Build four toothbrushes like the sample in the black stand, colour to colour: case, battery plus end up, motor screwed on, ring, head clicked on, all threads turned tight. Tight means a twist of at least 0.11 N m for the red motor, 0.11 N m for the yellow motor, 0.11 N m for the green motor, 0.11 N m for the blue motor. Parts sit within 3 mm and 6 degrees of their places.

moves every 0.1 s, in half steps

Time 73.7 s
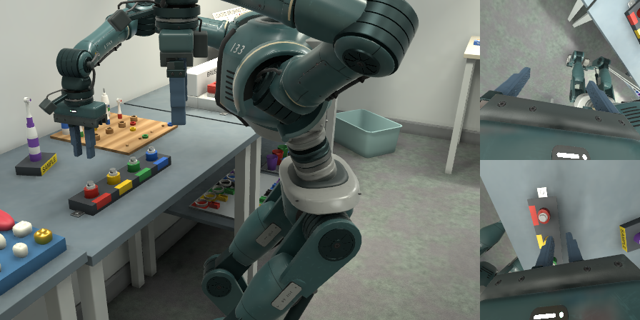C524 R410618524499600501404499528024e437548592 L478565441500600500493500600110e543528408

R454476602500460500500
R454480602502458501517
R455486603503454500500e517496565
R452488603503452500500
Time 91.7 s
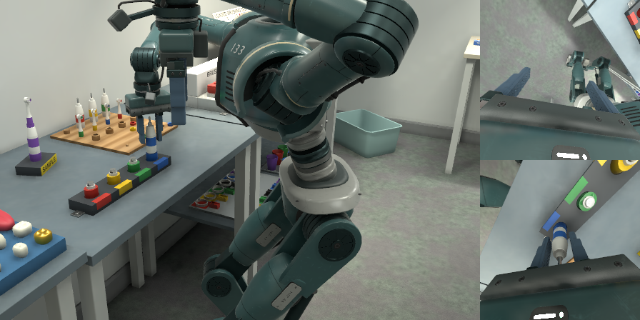C524 R444627564501600500416501445035e454558637 L478565441500600500493500600110e543528408

R500500500500390500500e500500503
R500500500500388500500
R500500500500390500500e500494500
R500500500498402499500
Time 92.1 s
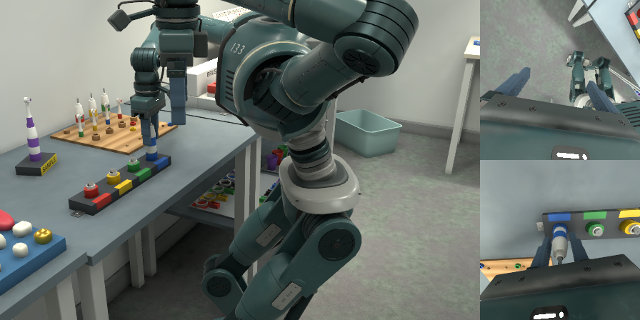C524 R444627564501600500481500402035e454558637 L478565441500600499493501600110e543528408

R500500500498422499486
R500500500500486500500
R500500500500554500500
R500500500500598500500e500496497
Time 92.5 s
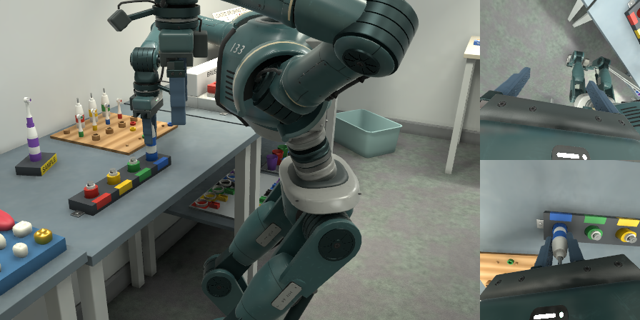C524 R444627564501600500476500403026e454558637 L478565441500600499493500600110e543528408

R500502500500614500500
R500502500500620500500
R500502500500622500500e500500500
R500502500500620500500
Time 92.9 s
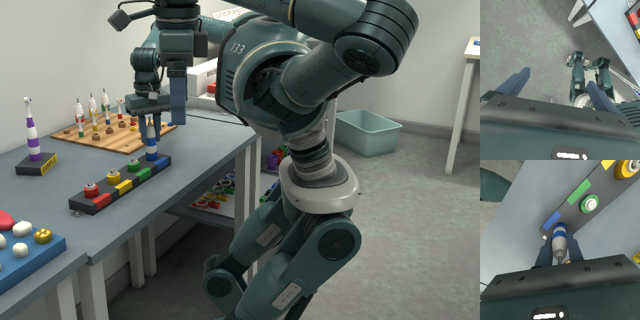C524 R444627564501600500410500457026e454558637 L478565441500600499493501600110e543528408

R500502500500620500500
R500502500500620500500e500500500
R500502500500622500500
R500502500501622498500
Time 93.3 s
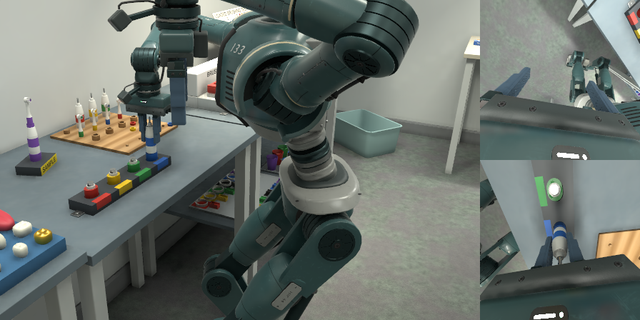C524 R444627564500600500410500543026e454558637 L478565441500600500493500600110e543528408

R500502500500620497500e500500500
R500502500500620500500
R500502500500622500500
R500502500500620500500e500500500
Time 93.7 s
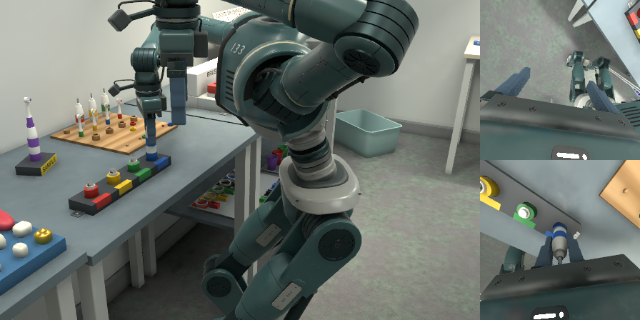C524 R444627564500600500477500597026e454558637 L478565441500600499493501600110e543528408

R500502500498620499500
R500502500500620500500
R500502500500622500500e498500496
R500502500498620499500
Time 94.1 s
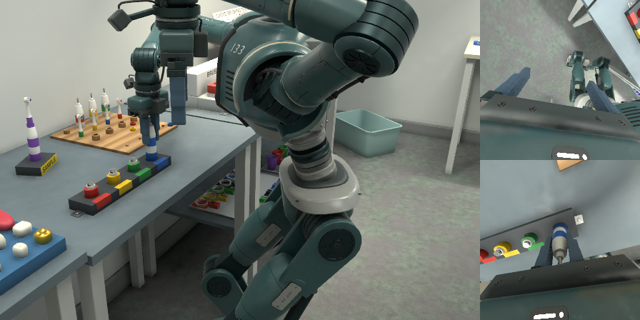C524 R444627564500600500552500585026e454558637 L478565441500600499493501600110e543528408

R500502500498618499500
R500502500500608500500e498500496
R500502500501592498500
R500502500498556499500
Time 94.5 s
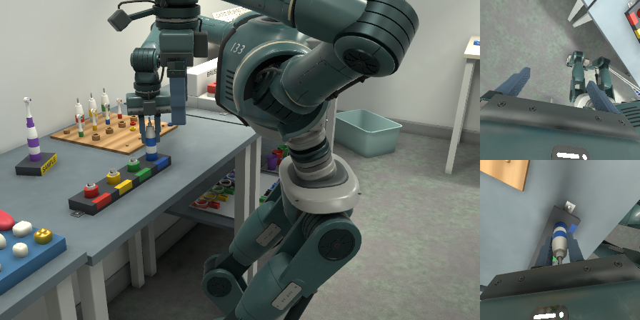C524 R444627564501600500598499518026e454558637 L478565441500600499493500600110e543528408

hold
R500502500500502500500
hold
hold
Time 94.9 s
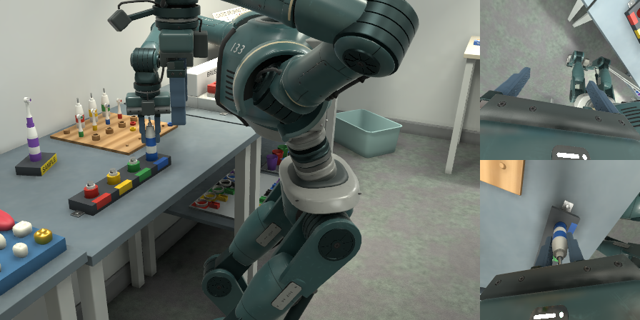C524 R444627564501600500599499514026e454558637 L478565441500600500493500600110e543528408

R500502500500462500510
R500502500500422500500
R500502500500398500500e500496500
R500500500498386499500
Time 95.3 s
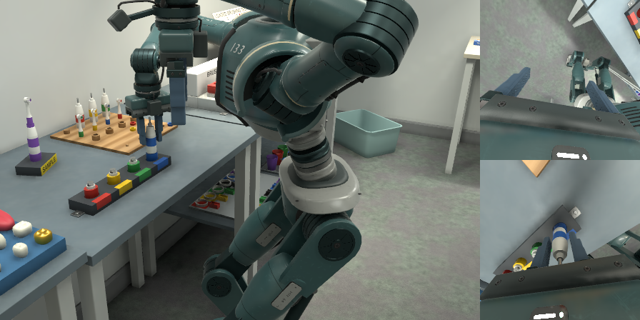C524 R444627564501600500575499566036e454558637 L478565441500600499493500600110e543528408

R500498500498380499500
R500500500499380502500e502498501
R498500499499380502500
R500498500500380500500
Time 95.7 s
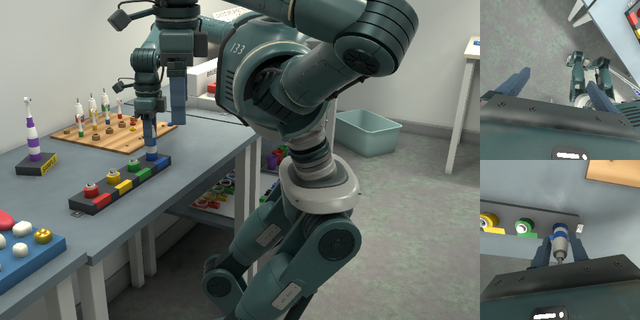C524 R444627564501600500496500600036e454558637 L478565441500600499493501600110e543528408

R500500500500380500500e500498503
R500500500499380502500
R500500500499380502500
R500500500500380500500e500498500
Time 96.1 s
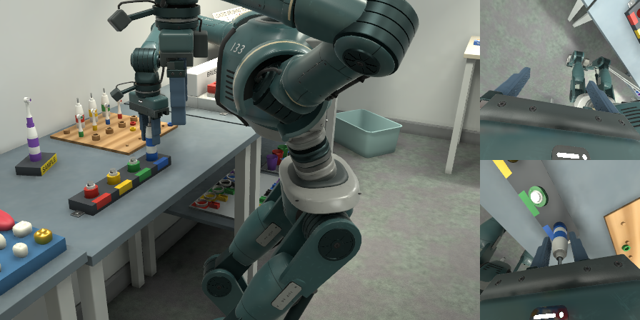C524 R444627564501600500420501560036e454558637 L478565441500600499493500600110e543528408

R500500500500380500500
R500498500500380500500
R500498500500380500500e500498503
R500500500500380500500
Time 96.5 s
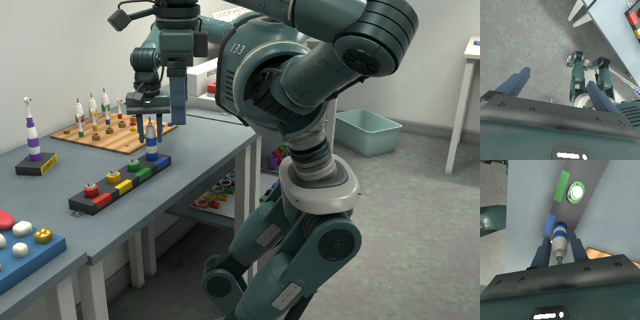C524 R444627564501600500403501476036e454558637 L478565441500600499493501600110e543528408

R500500500500380500500
R500500500500380500500e500498500
R500500500499380502500
R500500500500382500500
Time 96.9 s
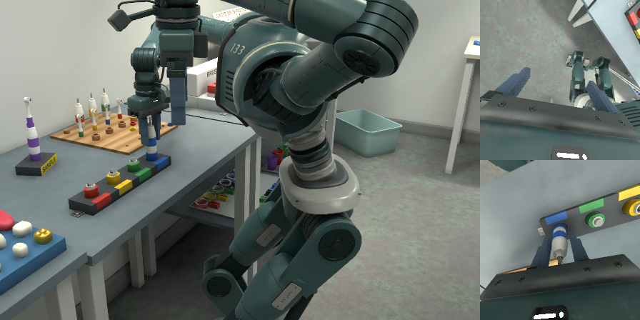C524 R444627564500600500457500410036e454558637 L478565441500600500493500600110e543528408

R500500500500392500500e500498500
R500500500500414500484
R500500500500482500500
R500500500500554500500
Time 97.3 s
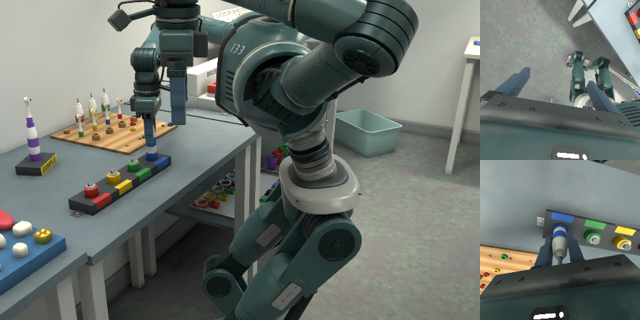C524 R444627564501600500492500400026e454558637 L478565441500600499493500600110e543528408

R500502500500596500500e500496500
R500502500500614500500
R500502500500620500500
R500502500498620499500
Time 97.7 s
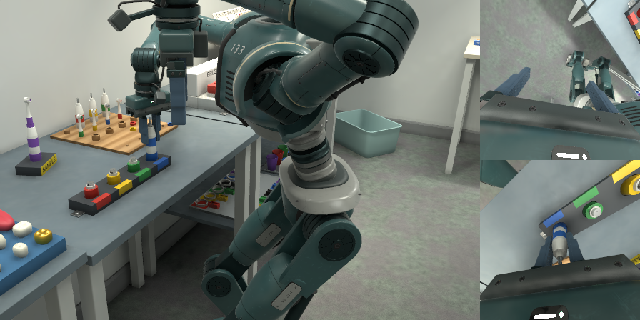C524 R444627564500600500428500431025e454558637 L478565441500600499493500600110e543528408

R500502500498620499500e502496501
R500502500500620500500
R500502500501620498500
R500502500500620500500
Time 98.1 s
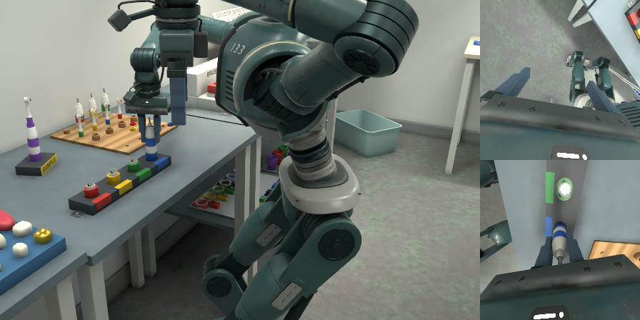C524 R444627564501600500403501523025e454558637 L478565441500600499493501600110e543528408

R500502500500620500500e500502500
R500502500498620499500
R500502500498620499500
R500502500500620500500e498498496
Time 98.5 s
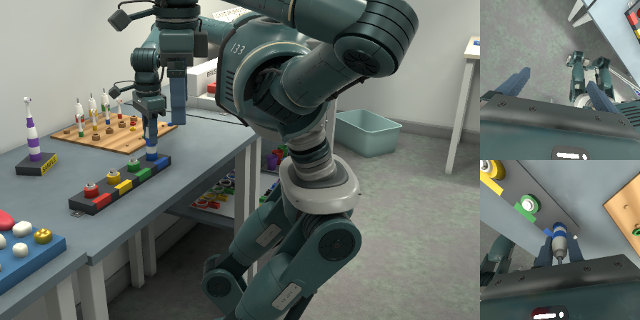C524 R444627564501600500457500590025e454558637 L478565441500600499493500600110e543528408

R500502500500620500500
R500502500500620500500
R500502500500620500500e500502500
R500502500498620499500
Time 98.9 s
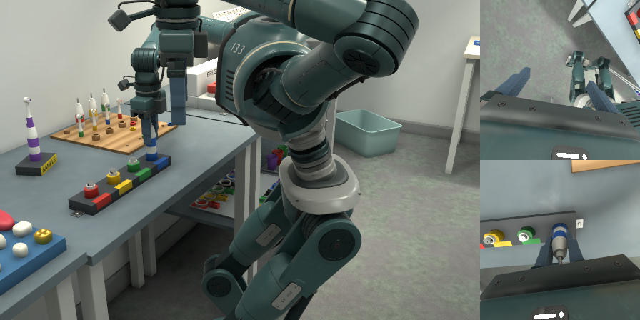C524 R444627564500600500543500591025e454558637 L478565441500600500493500600110e543528408

R500502500498620499500
R500502500500618500500e498498496
R500502500500608500500
R500502500500592500500
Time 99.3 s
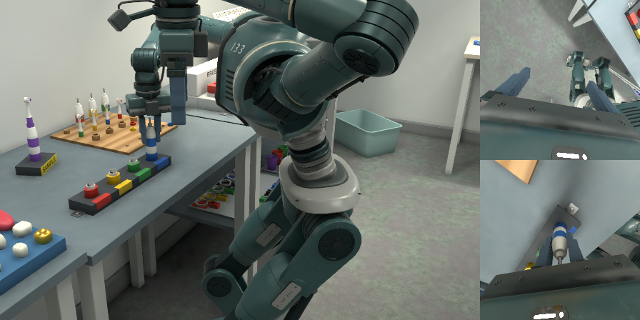C524 R444627564500600500595500531026e454558637 L478565441500600499493500600110e543528408

R500502500500556500500
R500502500500524500504
hold
R500502500500502500504
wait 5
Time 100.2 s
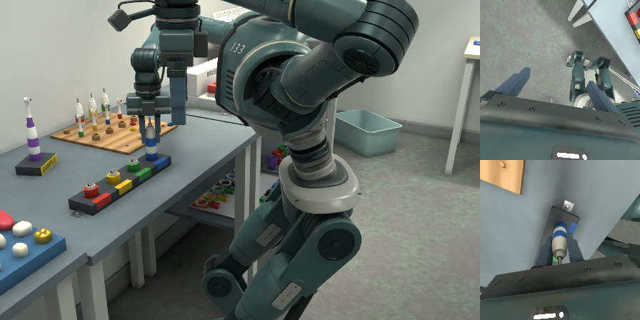C524 R444627564500600500599500515025e454559637 L478565441500600499493500600110e543528408

R500502500498502499511
hold
R500502500500500500500
hold
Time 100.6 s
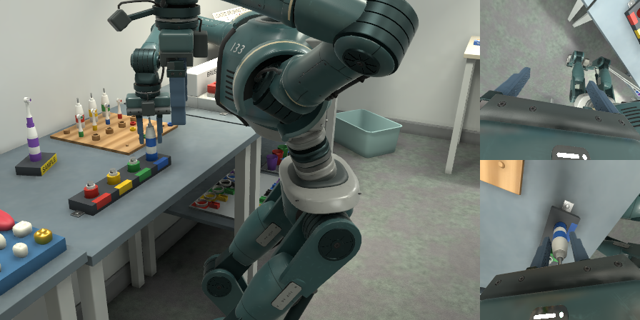C524 R444627564501600500599499515036e454559637 L478565441500600499493500600110e543528408

R500486500
R500464500
R500438500
R500418500e510458500
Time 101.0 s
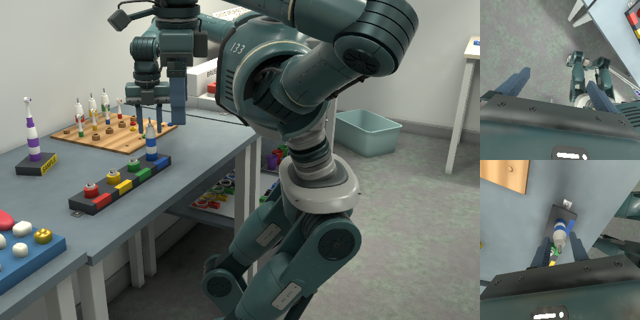C524 R444618564500600500599500515036e455556638 L478565441500600499493501600110e543528408

R494420508500492500500e515460504
R482438519501480498500
R464462538501456498500
R445478556500428500500
